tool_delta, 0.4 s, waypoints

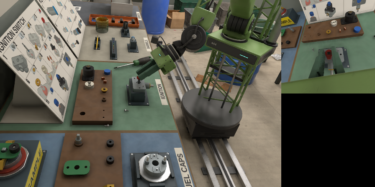R 39 469 741, -76 62 -20, -25 0 97, 20. Base. Camera 559, 6 59 80, 99 -11 0

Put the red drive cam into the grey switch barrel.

R485500512500500500480 B500500500
